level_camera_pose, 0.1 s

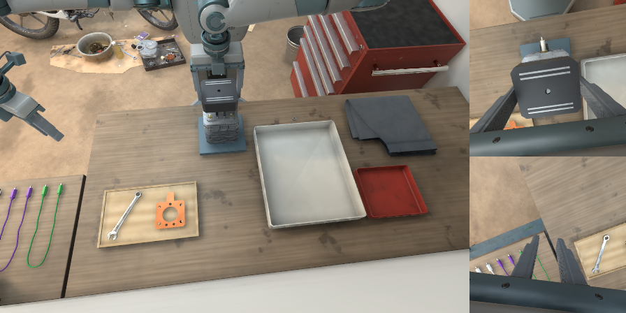R -514 586 356, 0 100 0, 91 0 -41, 33. L -36 567 492, 0 100 0, 99 0 10, 108. Base. Camera 813, 2 90 44, 100 -2 0
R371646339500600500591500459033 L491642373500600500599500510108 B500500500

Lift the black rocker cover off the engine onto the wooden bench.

R371647339500600500591500459033 L491640373500600500599500510092
